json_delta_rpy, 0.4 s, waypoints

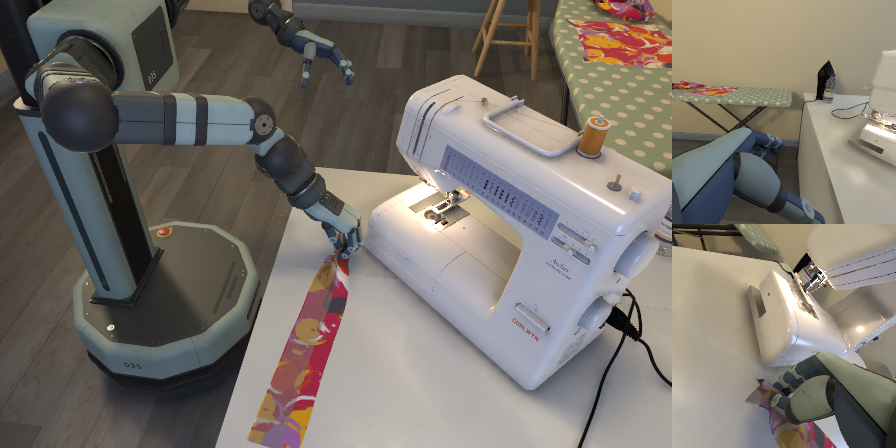R 551 -309 765, 1 1 -100, 99 -14 1, 0, tips 13 35 102, 18 46 104, 4 49 105, -11 44 102. L 471 47 884, 31 -69 -65, -90 -43 3, 81, tips 13 10 103, 18 -89 104, 3 -89 105, -11 -90 102. Camera 641 -975 1424, -11 73 -67, 99 15 0

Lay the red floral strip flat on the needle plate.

{"right": {"position": {"x": 13.4, "y": -9.3, "z": 40.3}, "rotation": {"roll": -1.6, "pitch": -8.3, "yaw": 0.9}, "grip": 0.01, "thumb": {"thumb_x": 0.1, "thumb_y": 2.1, "thumb_z": 0.0}, "index": {"index_x": 0.1, "index_y": -2.0, "index_z": 0.0}, "middle": {"middle_x": 0.0, "middle_y": -1.4, "middle_z": -0.5}, "ring": {"ring_x": 0.0, "ring_y": -0.6, "ring_z": 0.0}}, "left": {"rotation": {"roll": 0.0, "pitch": -0.1, "yaw": 0.0}}}
